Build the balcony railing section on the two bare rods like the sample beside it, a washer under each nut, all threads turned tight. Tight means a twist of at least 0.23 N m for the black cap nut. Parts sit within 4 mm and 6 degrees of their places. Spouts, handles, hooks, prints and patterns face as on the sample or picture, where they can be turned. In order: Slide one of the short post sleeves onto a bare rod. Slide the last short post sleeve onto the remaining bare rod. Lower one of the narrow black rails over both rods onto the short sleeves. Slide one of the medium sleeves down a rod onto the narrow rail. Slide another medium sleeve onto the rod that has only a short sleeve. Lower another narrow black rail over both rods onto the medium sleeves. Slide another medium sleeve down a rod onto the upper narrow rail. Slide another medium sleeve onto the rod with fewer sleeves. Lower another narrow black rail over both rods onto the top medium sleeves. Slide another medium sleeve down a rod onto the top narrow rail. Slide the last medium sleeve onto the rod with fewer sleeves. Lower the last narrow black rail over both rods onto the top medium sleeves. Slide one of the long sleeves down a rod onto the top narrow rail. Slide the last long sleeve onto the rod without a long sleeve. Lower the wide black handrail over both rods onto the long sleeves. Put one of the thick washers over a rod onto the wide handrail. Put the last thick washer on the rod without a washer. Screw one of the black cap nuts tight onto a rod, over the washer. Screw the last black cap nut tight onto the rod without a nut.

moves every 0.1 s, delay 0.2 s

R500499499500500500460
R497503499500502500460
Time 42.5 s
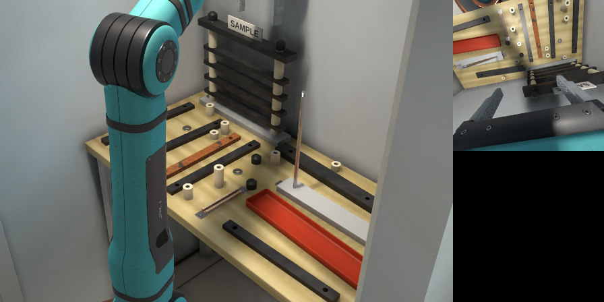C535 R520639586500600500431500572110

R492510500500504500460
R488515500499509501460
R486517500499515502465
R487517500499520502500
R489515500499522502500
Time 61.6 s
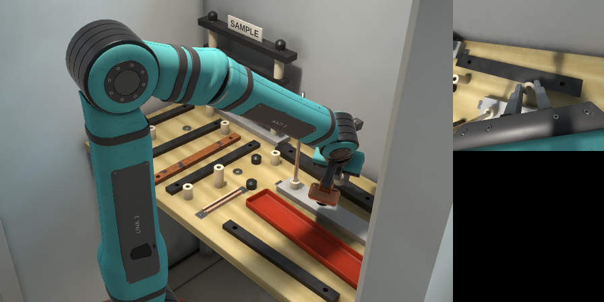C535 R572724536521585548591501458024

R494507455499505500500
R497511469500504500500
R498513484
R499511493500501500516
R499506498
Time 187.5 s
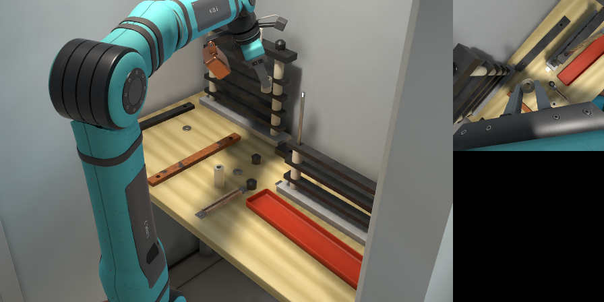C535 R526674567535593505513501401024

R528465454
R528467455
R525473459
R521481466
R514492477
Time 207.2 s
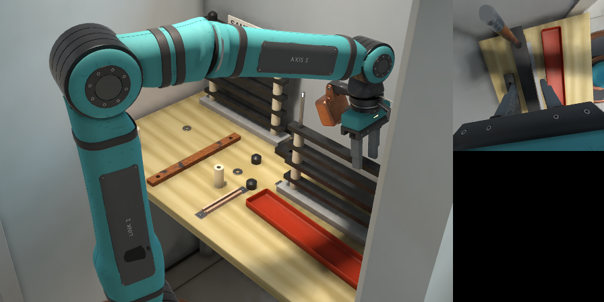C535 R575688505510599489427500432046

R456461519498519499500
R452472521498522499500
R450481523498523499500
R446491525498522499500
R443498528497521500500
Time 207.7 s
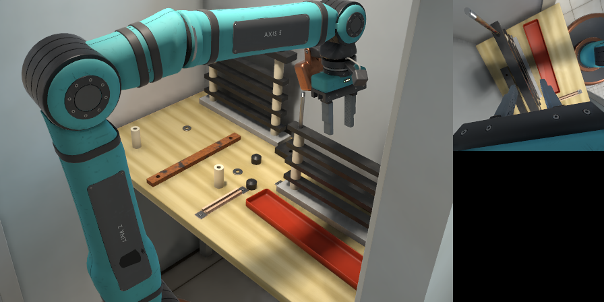C535 R559671513509599485413500450046

R441506531497519500500
R441511532498516500500
R442515533498513500500
R443518533499511501500
R444520534499510501500
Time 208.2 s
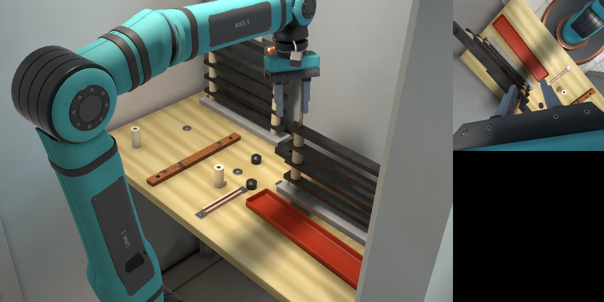C535 R534670525505598479402501479046

R445521534499509501500
R445522534498509500500
R446523535498509500494
R446524536499509501500
R446524536499509501500
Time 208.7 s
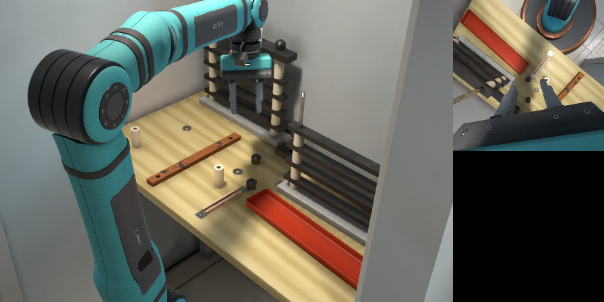C535 R510679541502597475400501494046

R446523536499509501500
R447523536498509501500
R447523537498509502500
R447524537498510502500
R447523538498510501500
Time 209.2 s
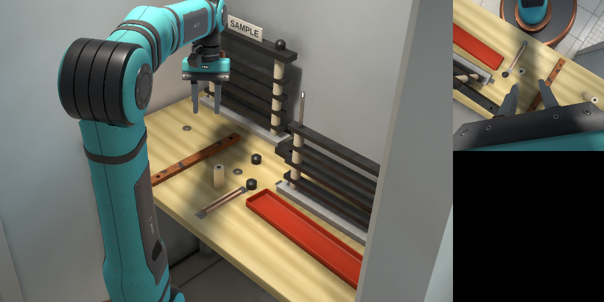C535 R486689557499596472400501508040

R448523538498510501500
R448523538498510501500
R448524537498510502500
R447524537498510502500
R448524536498509502500
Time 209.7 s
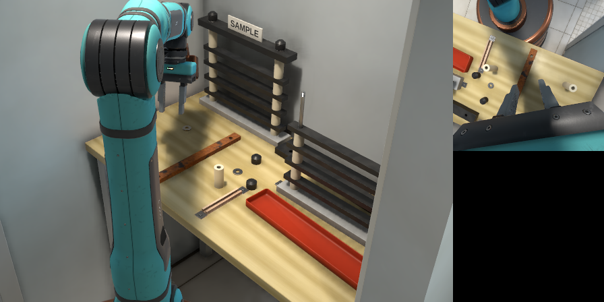C535 R463699574494595469403501522040

R452525533498508502500
R459526529499507501500
R472525519499506501500
R484522510
R494518503
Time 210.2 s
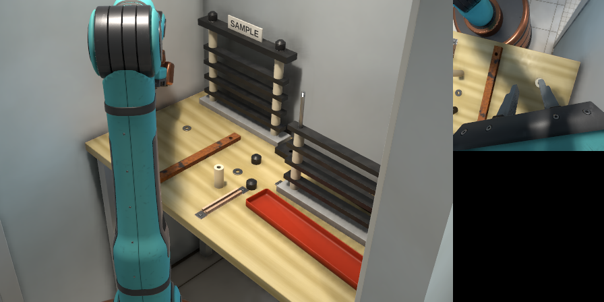C535 R441710589488594467406501535040

R498514501
R500509500
hold
hold
hold
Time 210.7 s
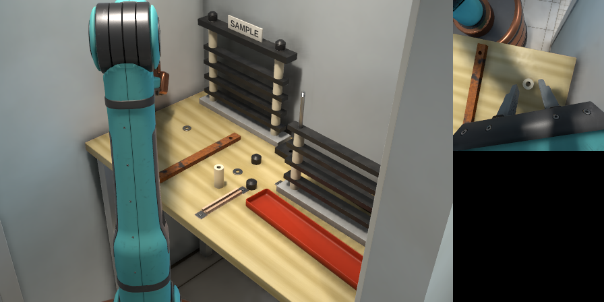C535 R437719592487593467407500538040

R500499499
hold
R500503499
R501510498
R502518498
R501523498
R501523498
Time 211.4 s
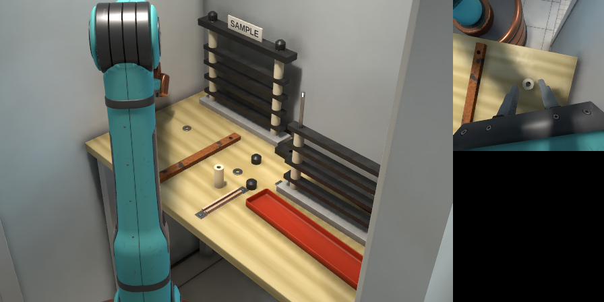C535 R437721592487593467407500538040

R500519499
R500512499
hold
hold
hold
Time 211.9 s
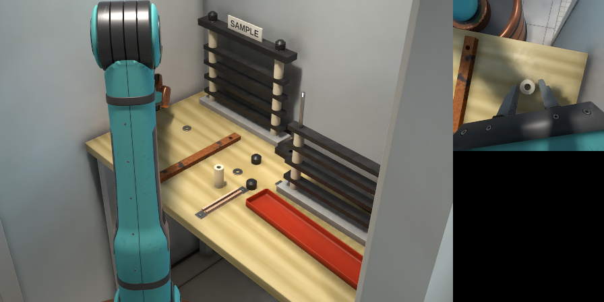C535 R438730592487593467407500538040

R500499499500500500460
hold
hold
hold
hold
hold
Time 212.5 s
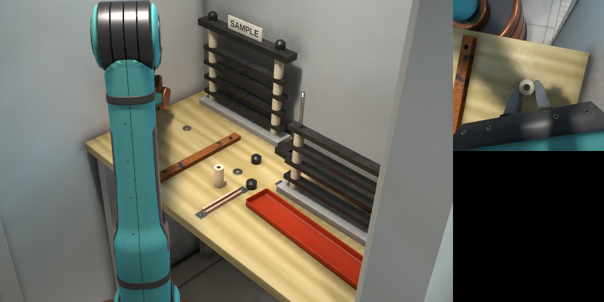C535 R438731592487593467407500538024

hold
hold
hold
hold
R501498498
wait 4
R503490498500499500500
R507480495500498500500
R519468489501495500500
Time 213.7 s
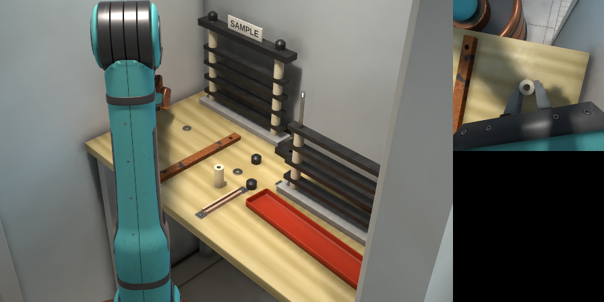C535 R438730592487593467407500538024

R531463483501491500500
R542460478500488500500
R547462475499486500500
R550463474499486500500
R551464474500485500500
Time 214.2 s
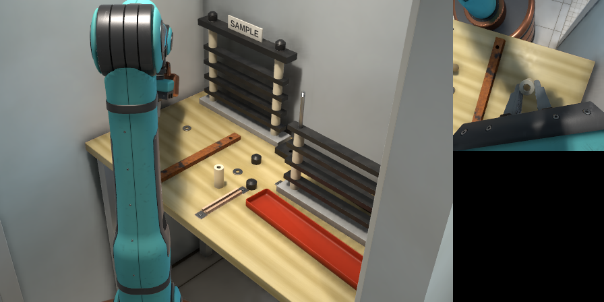C535 R450716586490593466404500527024

R551464474500485499500
R551463474500485499500
R550463474500486499500
R551463474500486499500
R551463474500485499500
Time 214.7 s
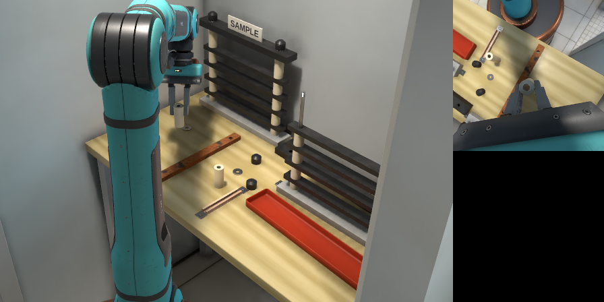C535 R472701575498594465400499505024

R551462474499485499500
R550462474499485499500
R550462475499486499500
R550463474500486500500
R551463474500486500500
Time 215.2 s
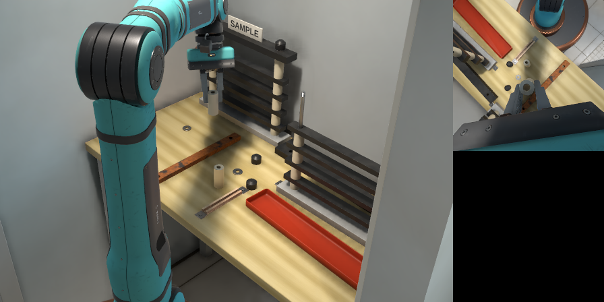C535 R494684564506594465401500483024

R551463474500485499500
R551464475500485499500
R551464475500485499500
R551464475499485499500
R551464475499485499500
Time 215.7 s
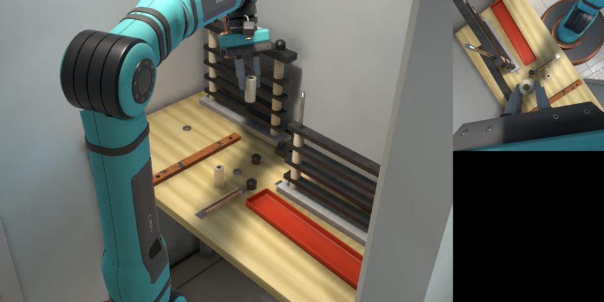C535 R517669553513594468408500462024

R550465475499486499500
R545470477500487499500
R538478481500489499500
R526491487500492499500
R515501493
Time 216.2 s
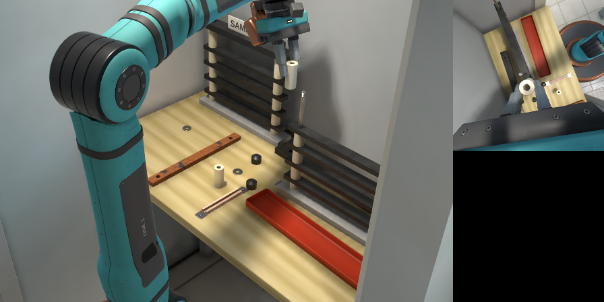C535 R538654542520594471418500443024

R506505497
hold
hold
R499499499
hold
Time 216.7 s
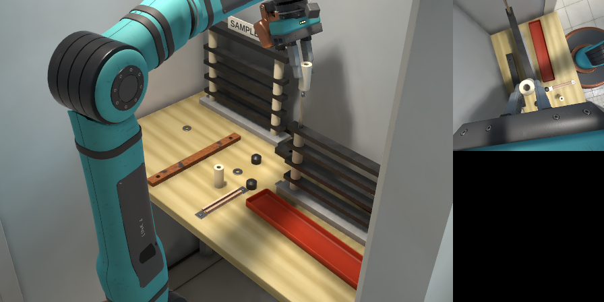C535 R544654539522593472421500439024

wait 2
R499502500
R498505500
R498507500
R499509500
R499514499
R500522499
R499534499
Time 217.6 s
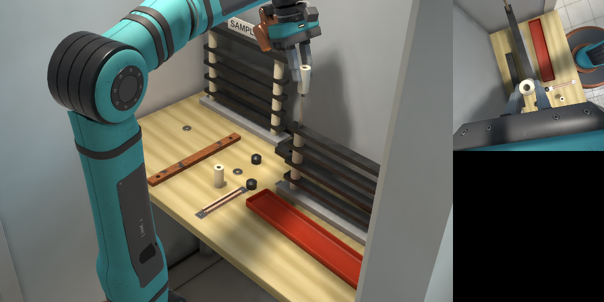C535 R544657540522593472421500439024

R499542499
R499544500
R499538500
R499527499
R499517499500500500521
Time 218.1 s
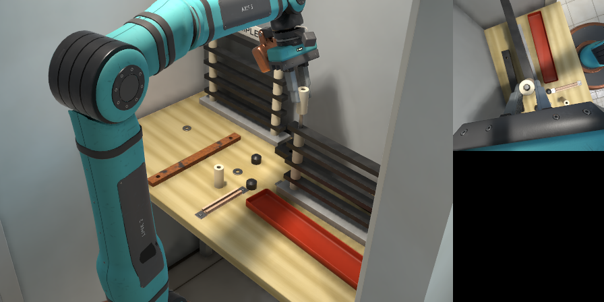C535 R544672540522593471421500439024

hold
hold
hold
hold
hold
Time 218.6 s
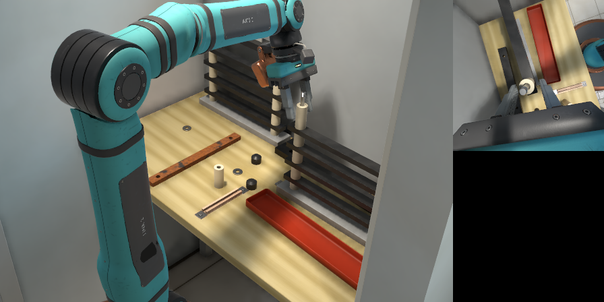C535 R544680540522593471421500439045

R492502505
R483506510
R471513513500499500500
R461518512
R452525508
R446530505
R445534503
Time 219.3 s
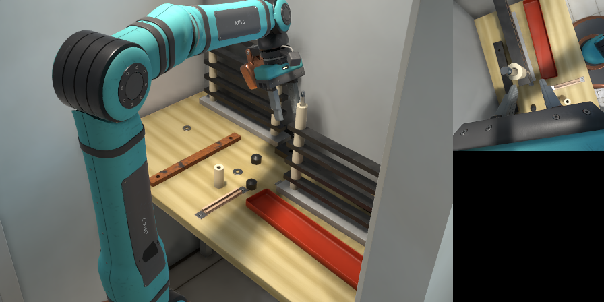C535 R535684544522593471421500438045

R445536503501500501495
R446538502
R447538502
R452538502
R460536502
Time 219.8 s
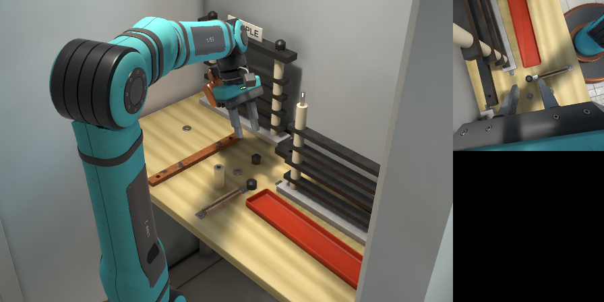C535 R512699546523593472421500438040

R474531501
R487525500
R496519499
R499515499
hold
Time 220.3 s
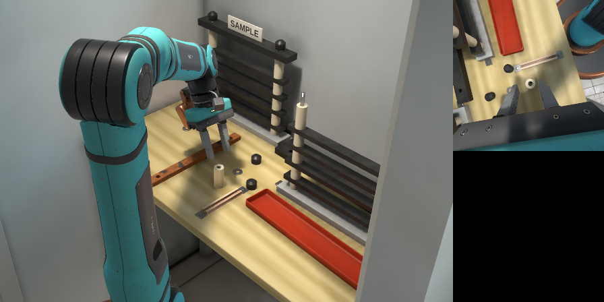C535 R496715547522593472421500438040

hold
hold
hold
R500507500
R499515500
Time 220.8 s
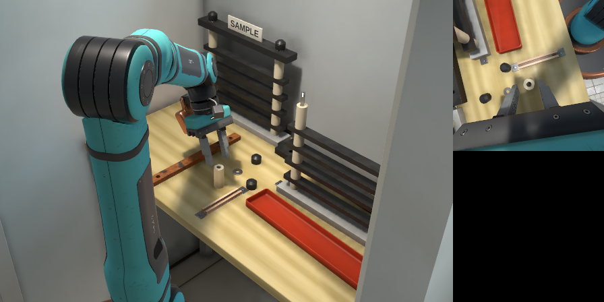C535 R496719547522593472421500438040

R499523500
R499525499
R500522499
R500516499
R500509499
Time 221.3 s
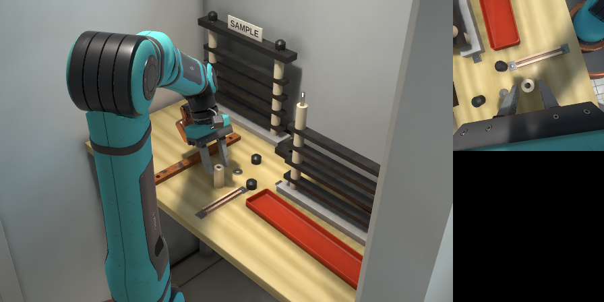C535 R496727547522593472421500438040

hold
hold
R500499499500501500460
hold
hold
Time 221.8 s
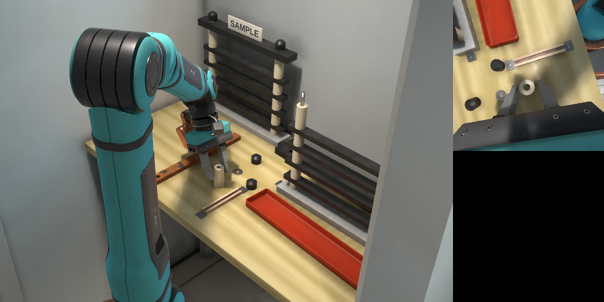C535 R496730547522593472421500438040

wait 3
R501489498
R504478497
R512464492
R520456487
R528450482
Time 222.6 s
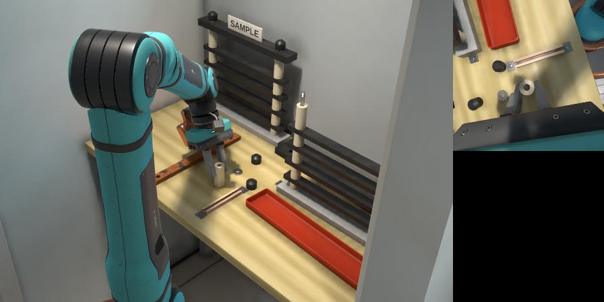C535 R496728547522593472421500439024

R533449479
R536450478
R537451477
R538452477
R539453475
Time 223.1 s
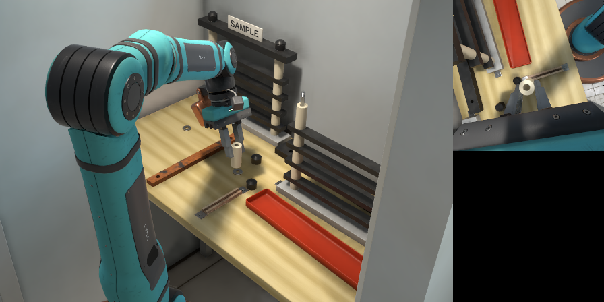C535 R508707540521594472421500439024

R541455475
R542456474
R543458474
R544460473
R545463472
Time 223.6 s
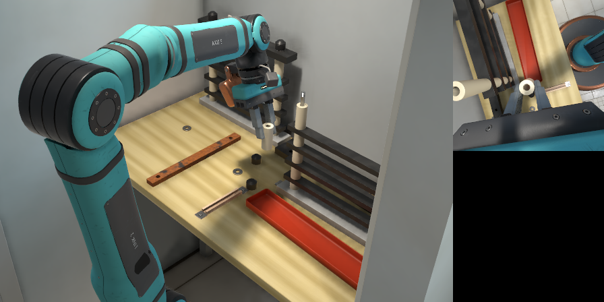C535 R526687529521594472421500439024

R547465471
R548467471
R549469471
R550471470
R551473469
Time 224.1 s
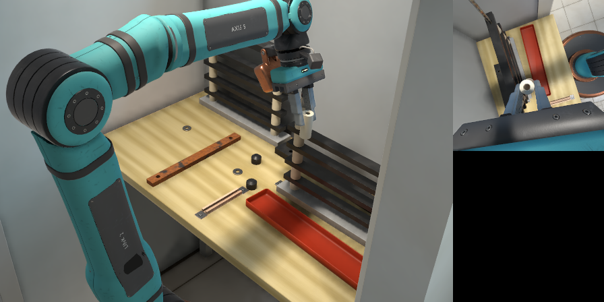C535 R546670517521594472421500439024

R552474468
R552475469
R553476469
R552478469
R547484472
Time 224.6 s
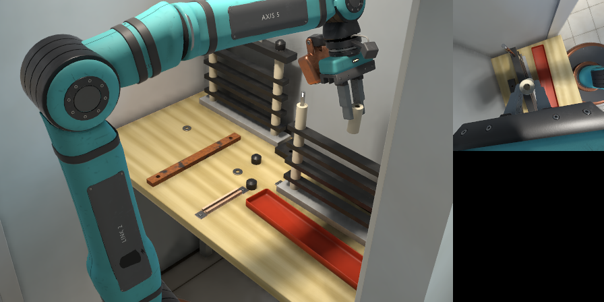C535 R569658503521594472421500439024

R539491476
R526500484
R514506491
hold
R500503499
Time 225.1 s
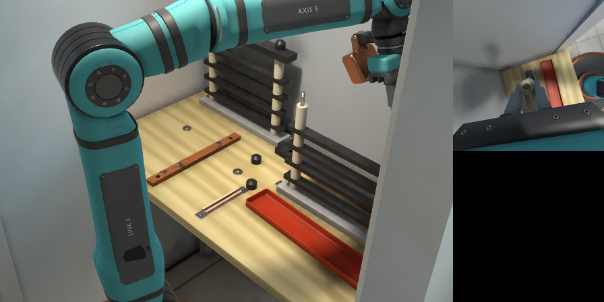C535 R588652492521594472421500439024

hold
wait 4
R499499501
R498499501
hold
hold
